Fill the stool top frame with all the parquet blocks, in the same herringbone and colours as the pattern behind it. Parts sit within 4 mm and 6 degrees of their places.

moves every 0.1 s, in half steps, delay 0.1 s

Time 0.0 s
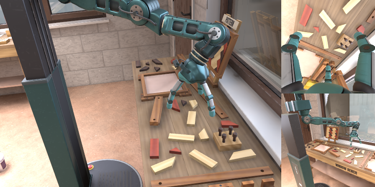C529 R536620446500600500600500505148t500416653i573542653m427542653e499546481

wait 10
R507504496499496496500t500506500i495497500m505497500e498512501
R514512492498490492500t500512500i490494500m510494500e495522504
R521524486498480486500t500511500i490494500m510494500
R526534480497470482500t500509500i491495500m509495500
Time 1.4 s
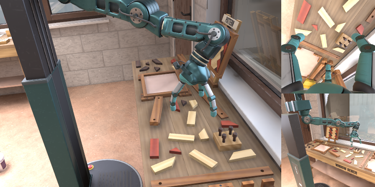C529 R538622445504600499599496510134t500425653i565538653m435538653e499548481

R525538477495460481500t500506500i491495500m509495500
R523538477493458481500t500505500i491495500m509495500
R510526485495470489500t500505500i491495500m509495500
R500514494497484497500t500507500i491495500m509495500
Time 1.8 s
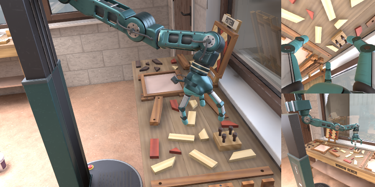C529 R543629440517599499592484536112t500433653i555531653m445532653e495560482

R494508500498490501500t500508500i491495500m509495500
R490510503498488501500t500508500i490494500m510494500
R486512502497486503500t500508499i490494499m510494499
R482514503497484505500t500508500i490494495m510494495
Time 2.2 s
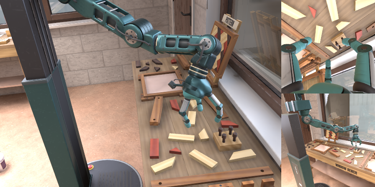C529 R542631440517599499588485545089t500442653i544525653m456525653e492566484

R482516503497482505500t500508500i490494490m510494490
R482516501497480503500t500509500i489494485m511494485
R482518501497480503500t500512494i490494489m510494489
R482518501497480505500t500512489i491495493m509495493
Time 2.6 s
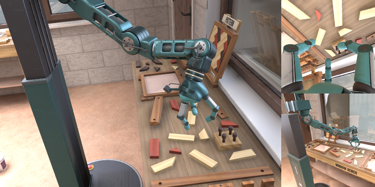C529 R538635440514599499582489557060t500453652i529517640m471517640e489573486

R482518501497480505500t500511487i491495498m509495498
R482518503497480505500t500511489i495497499m505497499
R480518503499482504500t500509494i496498500m504498500
R480520503499480504500t500507498
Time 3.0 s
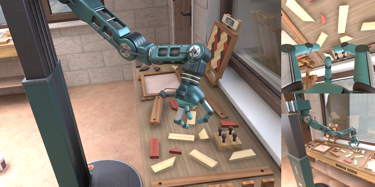C529 R534639441511599499573493568036t500469638i521512636m479512636e485579488

R482520501499480502500t500505499
R482520501497480503500t500505500
R482520501497482505500t500496501i498499499m502499499
R482522501499480504500t500503500i500500499m500500499
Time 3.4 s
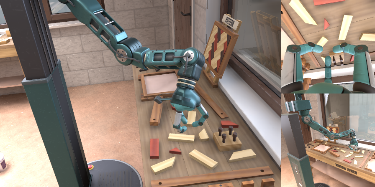C529 R530643441508600499563495578029t500476637i519511637m481511637e481585491

R482522501499480504500i501500500m499500500
R480522502499480504500m499500500
R482522503499482502500i500500501
R482524503499482502500
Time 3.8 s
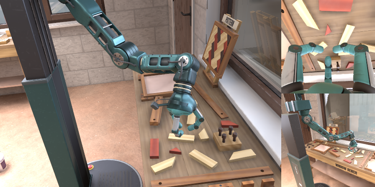C529 R526647441505600500551498586028t500478637i520511636m481511636e477589493

R484524502499482504500
R484524500499482504500
R484526500499482504500
R484526502501484502500
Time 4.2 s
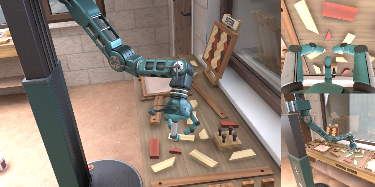C529 R522652441502600500539499592028t500478636i519511637m481511636e474593494

R486526502501486502500
R488528501501488502500
R490526501499490502500
R492524500498492501500
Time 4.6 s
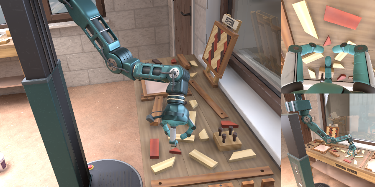C529 R519658442500600500530500595028t500478636i519511637m481511636e470595496

R496520501
R498514501500498500500
R500508500
R500504500
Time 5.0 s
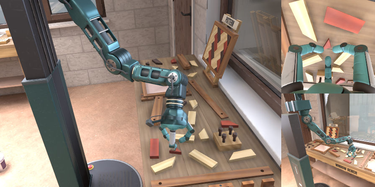C529 R518662442500600500527500596028t500478636i519511637m481511636e469596496

R500502500
hold
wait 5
R500508500
R500516500
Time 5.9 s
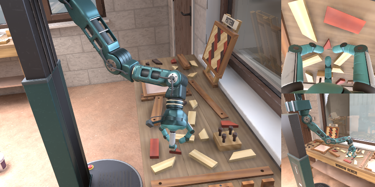C529 R518662442500600500527500596028t500478636i519511637m481511636e469596496

R500524500
R500526500
R500526500
R500522500
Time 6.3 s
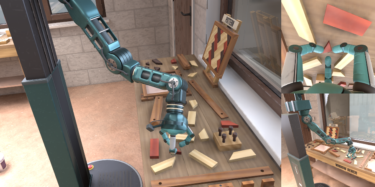C529 R518667442500600500527500596028t500478636i519511637m481511636e470595496

R500514500
R500506500t500502500i497498500m502499501
R500502500t500505500i495497500m504498501
Rm504498500
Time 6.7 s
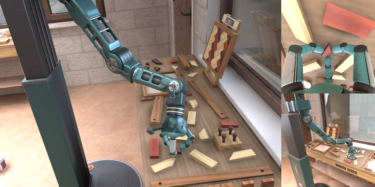C529 R518670442500600500527500596025t500479636i518510637m481511637e471595495

Rt500504500i495497500m505497500
Rt500504500i495497500m505497500
Rt500504500i495497500m505497500
Rt500500499i498499498m502499498
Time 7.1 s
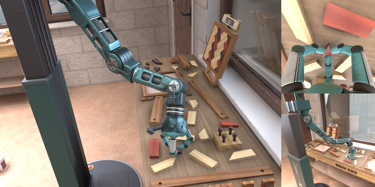C529 R518670442500600500527500596016t500484637i514508638m486508638e471595495

Rt500500498i497498496m503498496
R500502500
R500490500i498499498m502499498
R499478502500498500500m501499499
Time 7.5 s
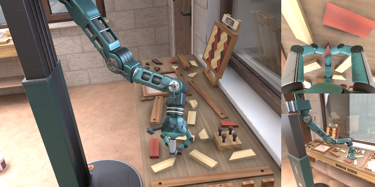C529 R518670442500600500527500596016t500482636i513507636m486508636e471595495

R498464507500494500500
R494454516501488502500
R489446528500476500500
R483446542500464500500
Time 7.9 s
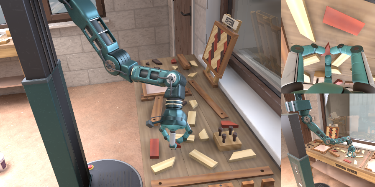C529 R518662444500600500521500598016t500482636i513507636m486508636e468597498

R477450558500450500500
R476458569502440501500
R472470576502434501500
R470480577500434500500
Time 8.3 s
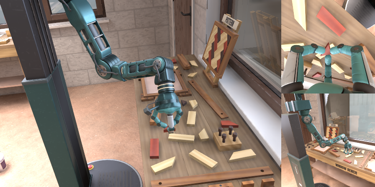C529 R513652456500600500484500599016t500482636i513507636m486508636e457605507

R470492579500432500500
R473500574502434499500
R477510565502444499500
R480518553500454500500
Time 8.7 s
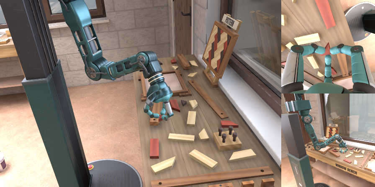C529 R507650472500600500440500580016t500482636i513507636m486508636e443611517

R487524535500468500500
R493524521502482499500
R496516509
hold
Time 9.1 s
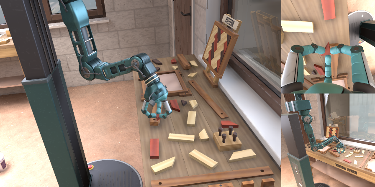C529 R504655479500600500425500567016t500482636i513507636m486508636e435612521

Ri499498499m501498499
Ri499498499m501498499
Ri499498499m500498499 B500500501
Ri499498499m500498499 B500500508
Rt500502499i499498499m500498499 B501500521
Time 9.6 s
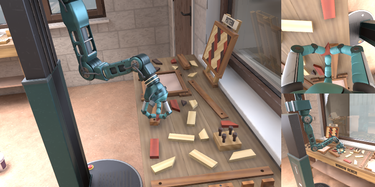C529 R504655479500600500425500567016t500482636i513507636m486508636e434612522

R500500500500498500500i499498499m501498500 B501500537
R501500502i499498499m501498500 B502500551
Ri499498499m501498500 B502500562
R501500502i499498499m501498499 B502500570
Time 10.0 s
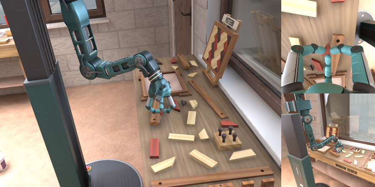C529 R509655490500600500418500557015t500483636i513507636m486508637e435612524

R501500502 B502500575
B502500576
B503500572
B502500567
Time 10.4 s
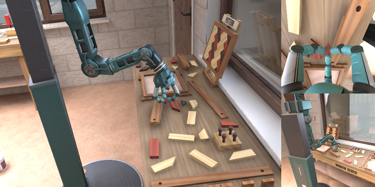C529 R515655513500600500408500538015t500483636i513507636m486508637e435612530

B502500557
B501500546
B501500531
R499500498 B501500516
